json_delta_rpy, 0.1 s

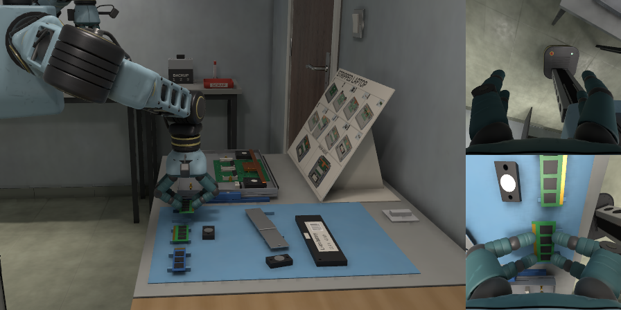R 316 -329 23, 0 0 -100, -92 38 0, 19, tips 19 -17 108, 19 18 109, -19 18 109, -19 -17 109. L 239 222 307, 0 0 -100, 0 -100 0, 112, tips 19 66 131, 19 -66 131, -19 -66 131, -19 66 131. Base. Camera -30 -1238 427, 43 86 -28, 90 -44 0

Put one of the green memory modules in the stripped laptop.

{"right": {"position": {"x": 1.7, "y": 1.6, "z": 3.1}, "grip": 0.03}}
